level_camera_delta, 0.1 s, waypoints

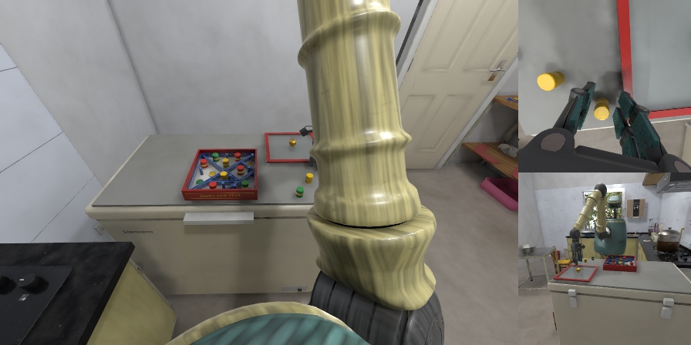R 236 480 651, 0 100 0, 39 0 92, 42. Base. Head -43 40. Camera 1386, 0 64 77, 100 0 0

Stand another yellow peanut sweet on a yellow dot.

R500503500501499500500 B501500500 E501500
